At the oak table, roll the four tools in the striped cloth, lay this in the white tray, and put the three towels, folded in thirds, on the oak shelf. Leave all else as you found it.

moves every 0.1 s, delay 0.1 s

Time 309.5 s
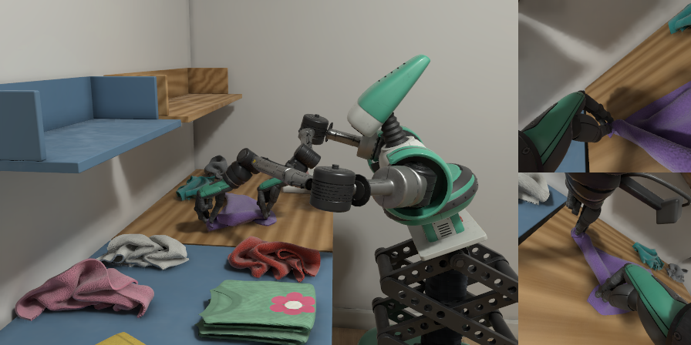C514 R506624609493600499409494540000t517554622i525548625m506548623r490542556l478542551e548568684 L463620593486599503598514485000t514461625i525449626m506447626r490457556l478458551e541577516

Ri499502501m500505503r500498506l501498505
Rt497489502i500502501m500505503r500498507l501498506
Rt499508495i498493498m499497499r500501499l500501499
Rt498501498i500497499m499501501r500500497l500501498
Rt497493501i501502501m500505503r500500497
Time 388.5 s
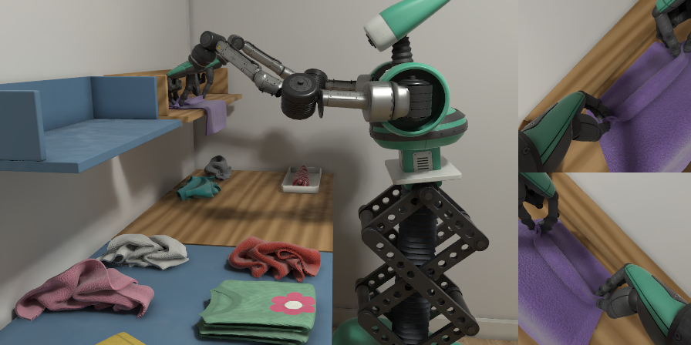C514 R447538686486599498402486489000t515536625i525550626m506552626r490543556l478542551e550531712 L439537634487599506591514460002t514454623i524438625m506436625r490457556l478458551e526530573

hold
hold
hold
hold
hold
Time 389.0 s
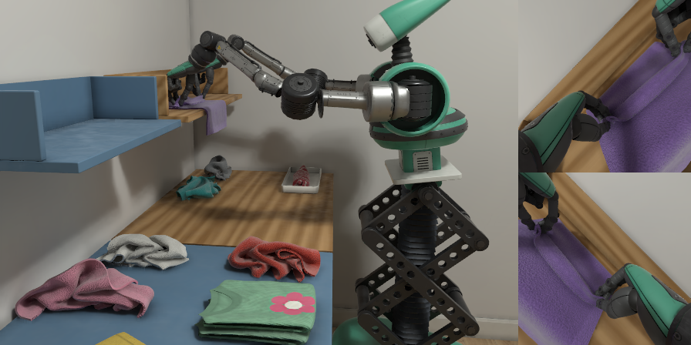C514 R447538686486599498402486489000t515536625i525550626m506552626r490543556l478542551e550531712 L439537634487599506591514460002t514454623i524438625m506436625r490457556l478458551e526530573

hold
hold
hold
hold
R499502502 L499502499
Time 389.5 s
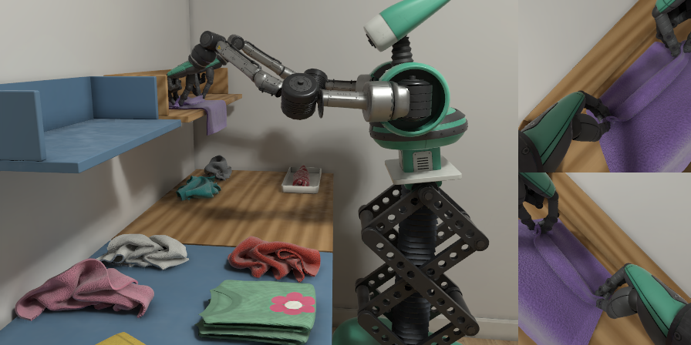C514 R447538686486599498402486489000t515536625i525550626m506552626r490543556l478542551e550531712 L439537634487599506591514460002t514454623i524438625m506436625r490457556l478458551e526530573

R499501502t503528488i495489495m499490493r500499502l500499501 L499500499t504481490i498511496m500511495r500500502l501501501
Rt501505497i499506500m500507498r500496504l501498503 Lt502505499i499499499m500500498r501503503l501501504
R500501501t500487499i500520500m501520499r500498508l501499505 L499501499t501523501i499489500m500491500r500502506l500501505
Rt500481500i499517499m501522500r500499505l500499504 Lt501527501i499487500m500489500r500501504l500501504
R501500500t500479501i498521498m501517501r500500503 L500500500t500524501i500487501m500489501r500500503
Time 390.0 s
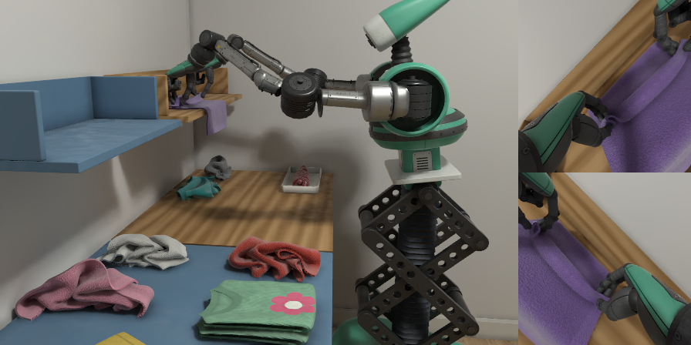C514 R447537687486599499402486489008t515536623i525558626m506560625r490540560l479540554e550531711 L439537634488599506591514460011t515461623i524436625m506434624r490460560l479459555e526530574

R501499500t500491500i499510499m500506500r500500502l500500502 L501499501t500510500i500491500m500495500r500500502l500500502
Rt500498500i500504500r500500502 L501498501t500502500m500499500r500500502l500500502
R500499500t500502500r500500502 Lt500498500i500497500m500501500r500500502
Rm500499500r500500502l500500502 Li500502500r500500502
Ri500499500 Li500504500r500500502
Ll501501501
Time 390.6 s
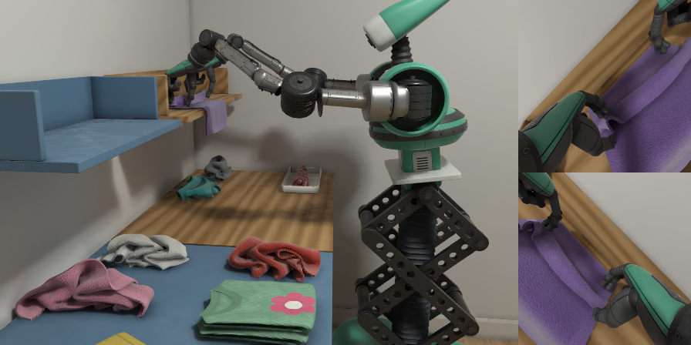C514 R447537687486599499402486489041t515519624i524575625m506575625r490540565l478540558e550530711 L439537634488599505591513460042t515481624i523422625m506425625r490460564l478460558e526529574

Rl501499501
Lt500498500m500501500
Lt500491499i500504500m500504499r500500499l500500499
Lt501484497i500507499m500508498r500500497l500500497
R501497500 L501497499i500507499l501500497
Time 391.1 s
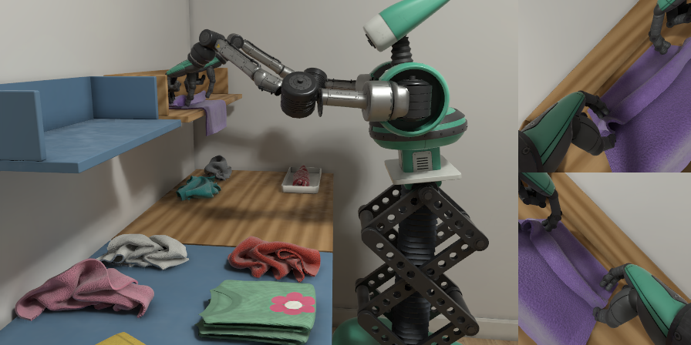C514 R447537687486599499402486489040t515519624i524574625m506574625r490540566l479539559e550530711 L439537634488599505591513460037t515478624i523426625m506426625r490460566l479461559e526529574

R502494501500500501500 L501493498501500501500t500494499r500500497l501499497
R504486502499500502500 L503486495501500503500t500502501i500501500m500501501r500500497l501499498
R507479503499500504500 L506480493502500504500t499505502l500500498
R512475502499500508500e509500518 L511477492503500507500i500499501r500500497l500500498e501501477
R518478500499500512500e515508527 L517479493505500511500t499508502i500498501m500497501r500500501l500500501e501511468
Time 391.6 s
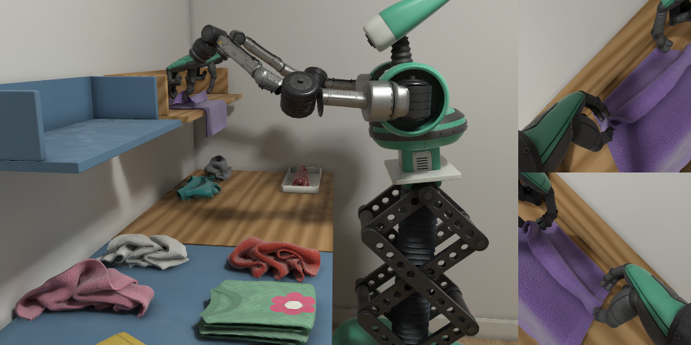C514 R448532688484599498402483489040t515519624i524574625m506574625r490540566l479539559e551529713 L440532632484599507590517461021t516468623i523432624m506433624r490460561l479460555e526529571

R522483499499500514500 L521483494505500513500t500511501i500494501m500493501r500501504l500501503
R520487499498500513500 L520487496505500512500r500501504
R512493499 L511493498r500500502l500501503
R504498500499500502500 L503498499501500502500t500502500r500500502
R499500500
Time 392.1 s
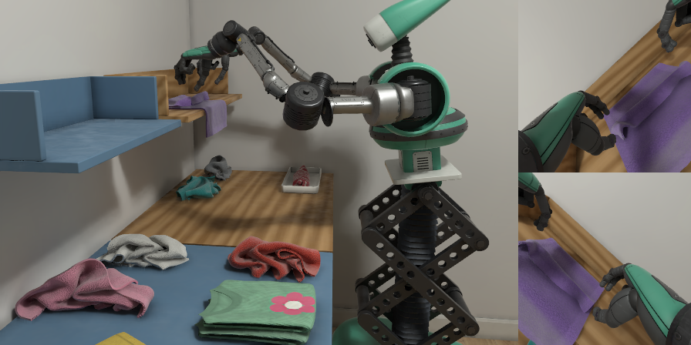C514 R457523687464593496407464490040t515519624i524574625m506574625r490540566l479539559e558535725 L448523630466593514585537463039t515480624i523426625m506426625r490461564l479461557e527535557

Lr500500502l500500501
Lr500499501
hold
hold
R491504499500500502500 L498507507501500502500
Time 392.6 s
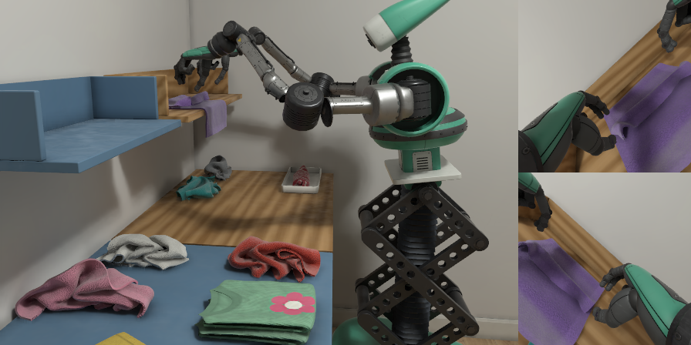C514 R456524687464593496407463490040t515519624i524574625m506574625r490540566l479539559e558535725 L447523630466593514585537463040t515481624i523426625m506426625r490460566l478461559e527535557

R481509497500500503500 L496514514501500503500
R476513496500500504500 L495519517501501503500
R476513497500500504500 L495519516502501503500
R482514499500500503500 L495518510
R489515500 L495516504
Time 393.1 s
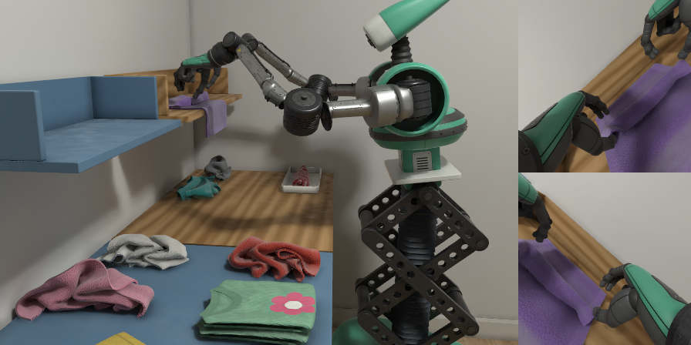C514 R448527686460591495409460490040t515519624i524574625m506574625r490540566l479539559e556537721 L446529635463591516584540463040t515481624i523426625m506426625r490460566l478461559e527540559

R492514500 L494512501
R492512501 L493509500
R492510501 L491504498
R491508502 L491501496500500501500
R488504502 L494501490
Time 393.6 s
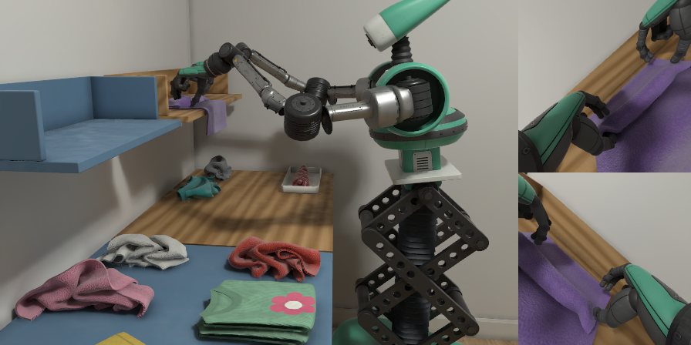C514 R442535686458591495410458490040t515519624i524574625m506574625r490540566l479539559e554539719 L442536637462591517583542463040t515481624i523426625m506426625r490460566l478461559e527542560

R485501502 L498501484
R483500502 L499500479
R482500502t499500500 L500500478
R482499502 L500500478t498502501
R484497502 L501499480t497502501
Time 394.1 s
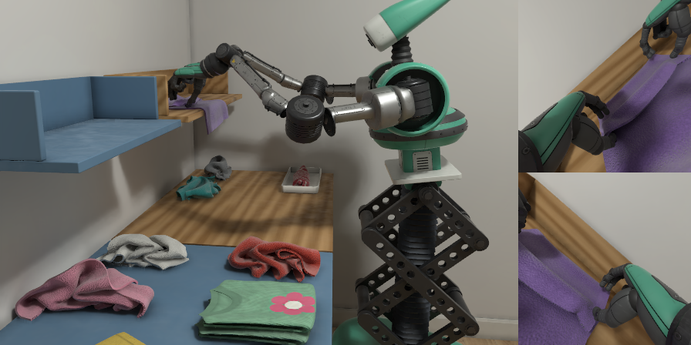C514 R434536688458591495410458489040t516519624i524574625m506574625r490540566l479539559e551536713 L440536629461590517583543463038t517479624i523426625m506426625r490460566l478461559e529543555

R490488502t498500500 L502489485t497503501
R498480501 L503480491
R502476499 L504475496t499502500e498485499
R504479500t501500500 L504478498t500500499
R502487500 L503486499t501499499
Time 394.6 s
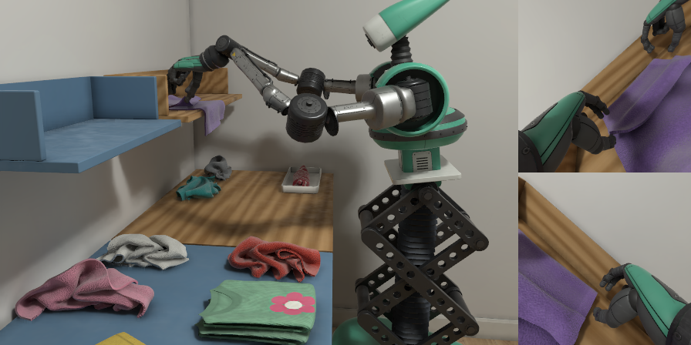C514 R430529688458591496410458490040t514519624i524574625m506574625r490540566l479539559e548529707 L441529622461590517583543463040t514482625i523426625m506426625r490460566l478461559e529541551

hold
R500500499
hold
hold
hold
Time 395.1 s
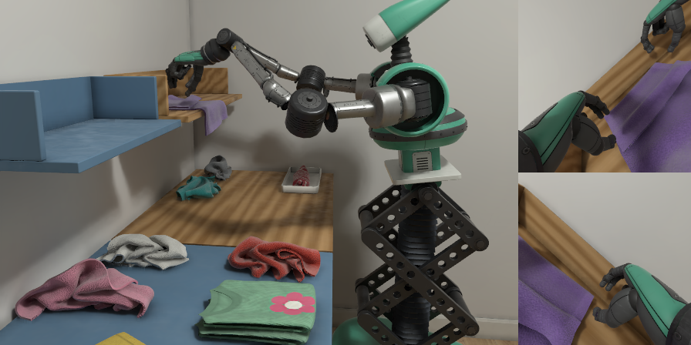C514 R430526688458591496410458490040t515519624i524574625m506574625r490540566l479539559e548528706 L442526622461591517583542463039t515480624i523426625m506426625r490460566l478461559e529539551

hold
L500500500
hold
hold
hold
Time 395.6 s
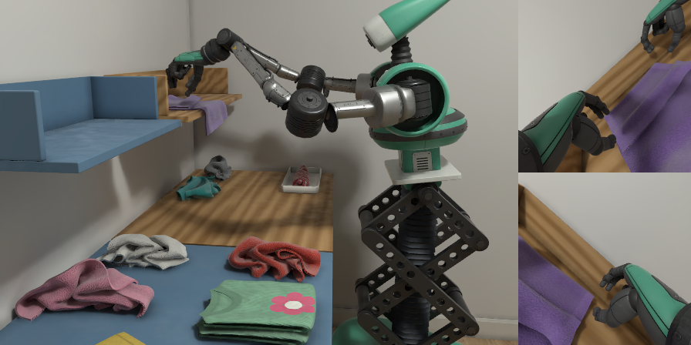C514 R430526688458591496410458490040t515519624i524574625m506574625r490540566l479539559e548528706 L442526622461591517583543463039t515480624i523426625m506426625r490460566l478461559e529539551

hold
hold
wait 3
R505499500499501501500t500499500i500501500m500502500 L503499500500499501500t500501500i500499500m500499500
R511499499499501502500t500496500i500504500m500504500 L507499499501499502500t500504500i500496500m500496500
R523498498500502505500e514518531 L514499498502498504500
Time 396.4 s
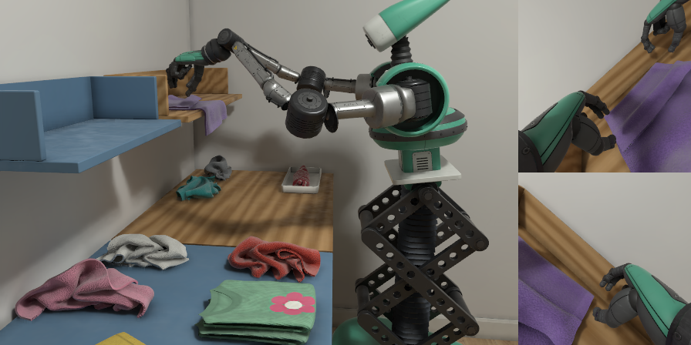C514 R432526688457590495410457491041t515519624i524575625m506575625r490540566l479539559e548529707 L442526622460590517583543464040t515481624i523425625m506425625r490460566l478461559e529539551

R535496496500503507500 L520498498503497506500
R544497494500503509500 L524498497503497508500
R547497493499504509500 L526498497503497509500
R546498493499504510500 L526500497503496510500
R543500494499504511500 L525502497504496510500
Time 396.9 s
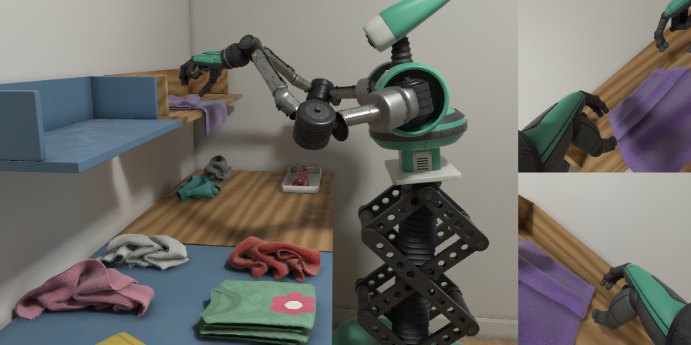C514 R451524685444583498417444496048t515516624i524578625m506578625r490540566l479539559e559540725 L453525621447583519578556471047t515484624i523422625m506422625r490460566l478461559e533545543

R538505495500503513500 L524506497504497512500
R534509495500503515500 L522511497504498515500
R530513495500503516500 L521515498505498516500
R528515495500503518500 L520516498505497517500e520523484
R526516496501503518500 L519517498505497517500
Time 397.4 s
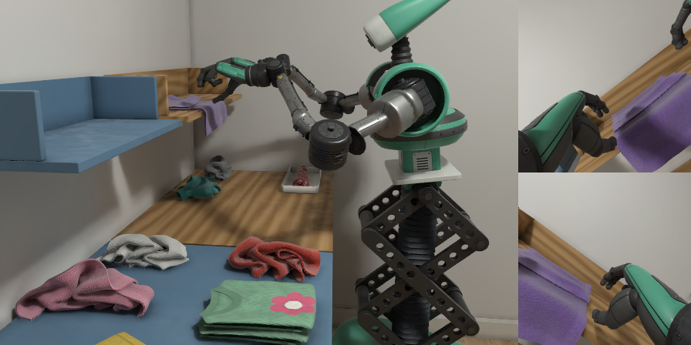C514 R469528682424565501435424500048t515516624i524578625m506578625r490540566l479539559e573552736 L464529619427565522562576481047t515484624i523422625m506422625r490460566l478461559e541555533

R526516496501503518500e528524507 L519518499504498518500
R526516496500503519500e527525504 L518518499504498518500
R524517496500503519500 L517518499505497518500
R519518497501503519500 L514519498505497518500
R514519498502503518500 L511520499504498518500
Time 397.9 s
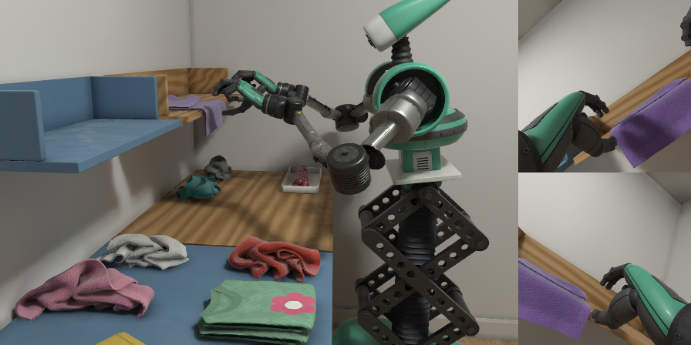C514 R481534680408540505460408502048t515516624i524578625m506578625r490540566l479539559e587565739 L472537618411539523538592490047t515484624i523422625m506422625r490460566l478461559e552569528

R508521498502502518500 L506522500503498518500
R503522499502502517500 L502523501503498519500e512519508
R501523500502502517500 L501524502503498519500e508516510
R501523500502503517500 L500524502504498519500e504513512
R501523499502503517500 L500523501504498519500
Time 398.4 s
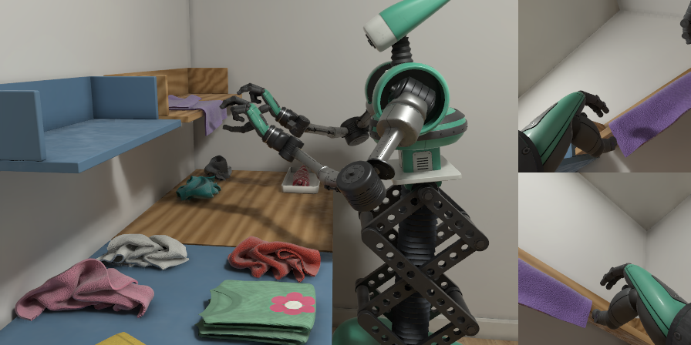C514 R485545679401506510494400500048t515515624i524578625m506578625r490540566l479539559e595578734 L475549618402504520503600498047t515484624i523422625m506422625r490460566l478461559e560580530

R501522499502502518500 L501523501503498519500
R500522499502502517500 L501523501503498518500
R500521498502502517500 L500522502504498518500
R500520498502502516500 L499521502503499517500
R500518499502502514500 L499519502502499515500
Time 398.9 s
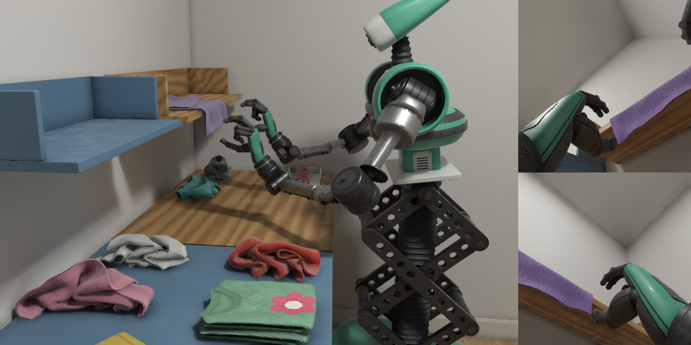C514 R485555679403478513522402497048t515515624i524578625m506578625r490540566l479539559e593584727 L475558618405473516473596504047t515484624i523422625m506422625r490460566l478461559e559585540

R501513499501501510500 L500513501502499511500
R501507499501500506500 L500507500502499507500
L501503500
hold
R500500500500501500500
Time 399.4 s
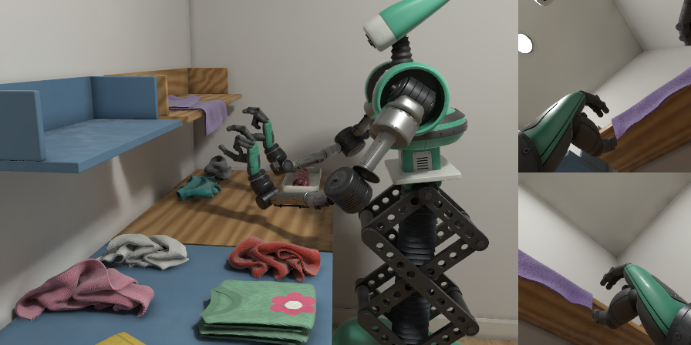C514 R486560678408463513537407494048t515515624i524578625m506578625r490540566l479539559e589587722 L475564619411456513456590507047t515484624i523422625m506422625r490460566l478461559e556587548

hold
hold
hold
hold
R492498500500500503500 L492497502500500502500
R483496499501500506500 L484494505500500503500
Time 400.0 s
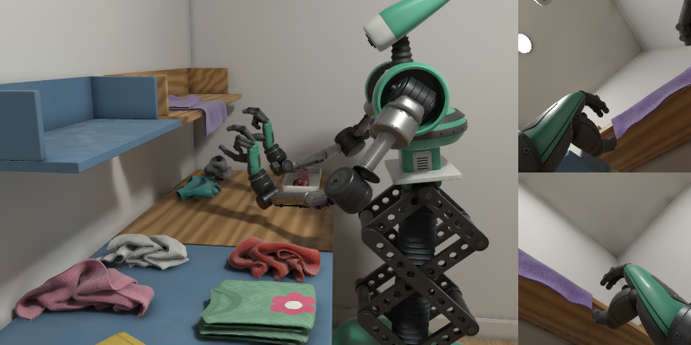C514 R486560679408462514537407494048t515515624i524578625m506578625r490540566l479539559e588587721 L475564619411456513457590507047t515484624i523422625m506422625r490460566l478461559e556587548

R476496499501500508500 L478492507500500504500
R474496499501500509500 L476493508501500504500
R477495499501500507500 L477493506501500503500
R481495500 L481494504
R486494501 L486493502
